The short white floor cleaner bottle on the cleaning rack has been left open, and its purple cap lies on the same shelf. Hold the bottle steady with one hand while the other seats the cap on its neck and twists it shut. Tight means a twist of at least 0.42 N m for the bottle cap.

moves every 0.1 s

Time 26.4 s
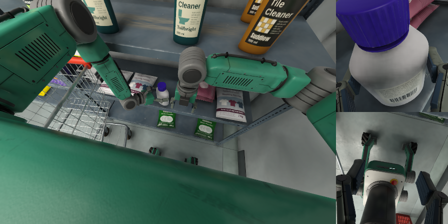C562 R518603313500600500597500476074e600554295 L495636357581534548551500414086e436533335

L500504502
L500501499
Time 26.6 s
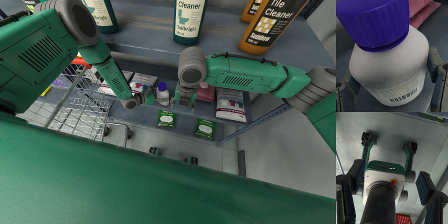C562 R518603313500600500597500476074e600554295 L495637357581534548551500414086e436535335

hold
hold
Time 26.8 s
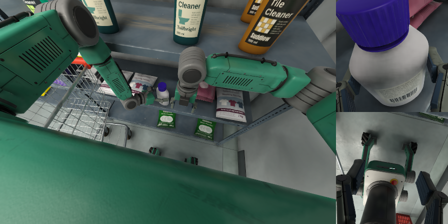C562 R518603313500600500597500476074e600554296 L495637358581534548551500414086e436535335

hold
hold
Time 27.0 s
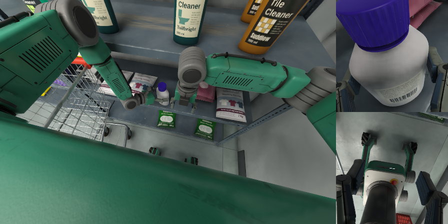C562 R518603313500600500597500476074e600554296 L495637358581534548551500414086e436535335

hold
hold
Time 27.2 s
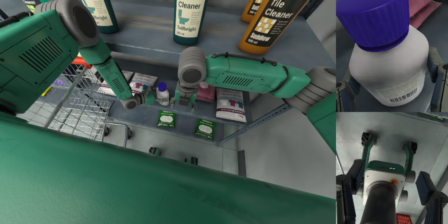C562 R518603313500600500597500476074e600554296 L495637358581534548551500414086e436535335

hold
hold
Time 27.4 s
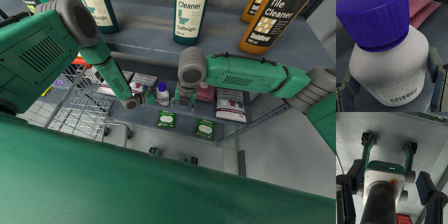C562 R518603313500600500597500476074e600554296 L495637357581534548551500414086e436535335

hold
hold
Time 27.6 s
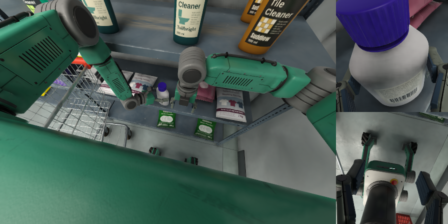C562 R518603313500600500597500476074e600554296 L495637357581534548551500414086e436535335

hold
hold
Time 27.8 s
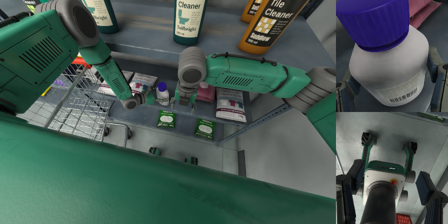C562 R518603313500600500597500476074e600554296 L495637357581534548551500414086e436535335

hold
hold
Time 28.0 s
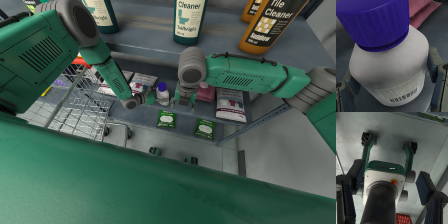C562 R518603313500600500597500476074e600554296 L495637358581534548551500414086e436535335

L500499499500500500529
hold
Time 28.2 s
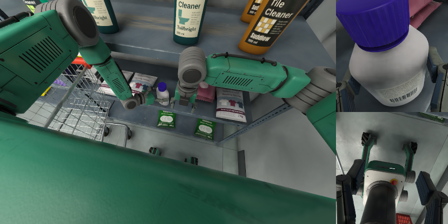C562 R518603313500600500597500476074e600554296 L495637358581534548551500414086e436535335

hold
hold
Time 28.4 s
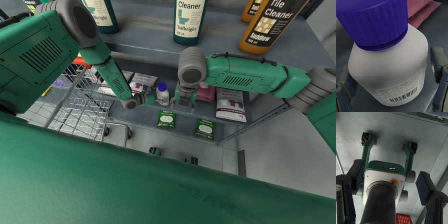C562 R518603313500600500597500476074e600554296 L495638357581534548551500414108e436535335

hold
hold
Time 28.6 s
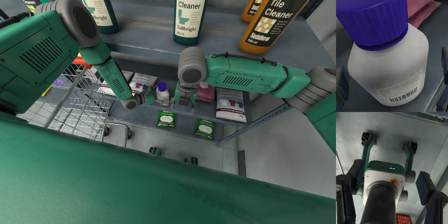C562 R518603313500600500597500476074e600554296 L495638357581534548551500414116e436535335

hold
L495496496
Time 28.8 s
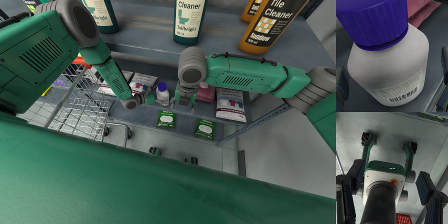C562 R518603313500600500597500476074e600554296 L495638357581534548551500414116e436535335

L486492491
L477488485
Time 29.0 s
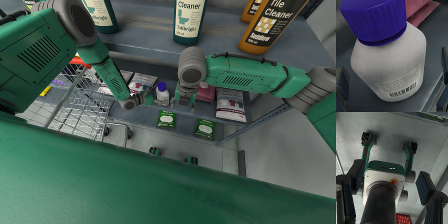C562 R518603313500600500597500476074e600554296 L492636356581534548552500414116e434534336

L470486479
L473486472500497500500
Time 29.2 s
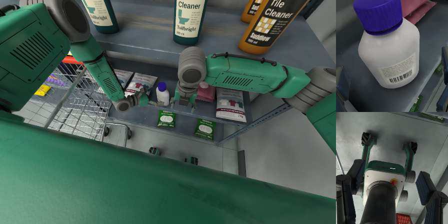C562 R518603313500600500597500476074e600554296 L485633352580534548552500414116e430531336

L481489466500493500500
L488492467500492500500
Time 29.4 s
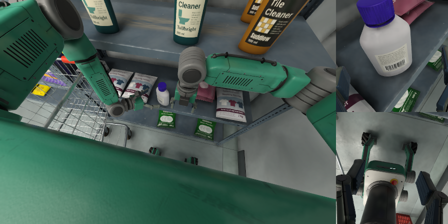C562 R518603313500600500597500476074e600554296 L480631344578535552556500417116e427531336

L493494472500493500500
L497496483501496500500
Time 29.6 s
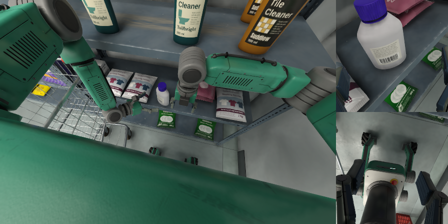C562 R518603313500600500597500476074e600554296 L478630338575535557561500420116e426532336

L500497493
hold
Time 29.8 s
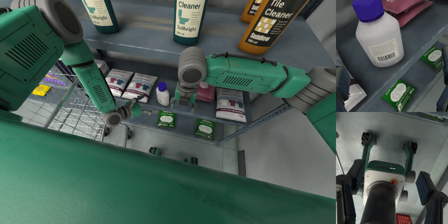C562 R518603313500600500597500476074e600554296 L478630337574535558562500421116e426533336

hold
hold
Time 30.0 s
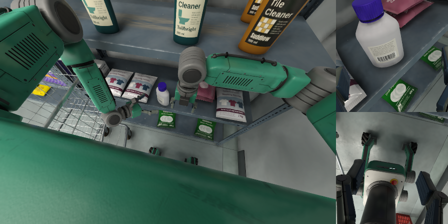C562 R518603313500600500597500476074e600554296 L478630337574534558561500421116e426533336

L500499499
hold
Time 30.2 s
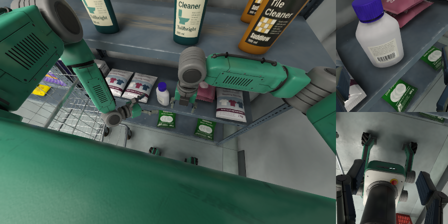C562 R518603313500600500597500476074e600554296 L478630337574534558561500421116e426533336

hold
hold
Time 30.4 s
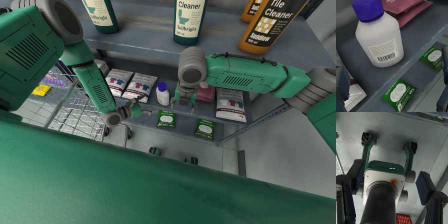C562 R518603313500600500597500476074e600554296 L478630336574534558561500421116e426533336

hold
hold
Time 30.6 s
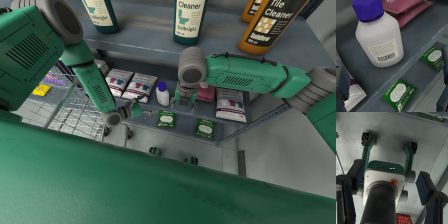C562 R518603313500600500597500476074e600554296 L478630336574534558561500421116e426533336

hold
hold
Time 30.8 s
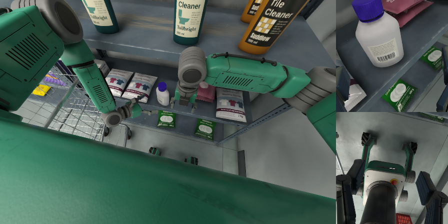C562 R518603313500600500597500476074e600554296 L478630336574534558561500421116e426533336

hold
hold
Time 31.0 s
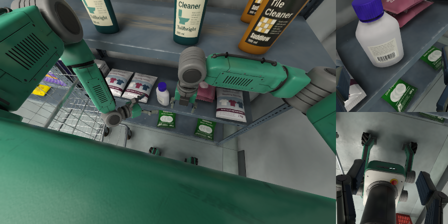C562 R518603313500600500597500476074e600554296 L478630336574534558561500421116e426533336

hold
hold
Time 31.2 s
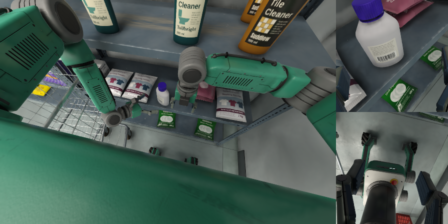C562 R518603313500600500597500476074e600554296 L478630336574534558561500421116e426533336

done
